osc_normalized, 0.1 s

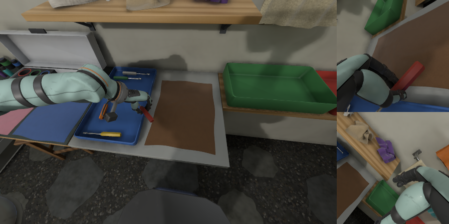R 329 -94 545, 0 0 -100, 100 0 0, 81, tips 13 -10 103, 18 89 104, 3 90 105. L 454 156 78, 0 0 -100, -66 75 1, 13, tips 14 -26 104, 16 -51 105, 3 -51 105. Base. Head 9 41. Camera 211 13 455, 54 11 -83, 14 -99 -4

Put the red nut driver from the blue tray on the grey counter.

[0.000, 0.000, 0.000, 0.000, 0.000, 0.000, -1.00, 0.000, 0.000, 0.000, 0.000, 0.000, 0.000, 0.000, 0.000, 0.000, 0.004, -0.083, 0.003, 0.002, 0.001, 0.093, 1.00, 0.000, 0.000, 0.000, 0.000, 0.000, 0.000, 0.000, 0.000, 0.000, 0.000, 0.000, 0.000, 0.000, 0.000]
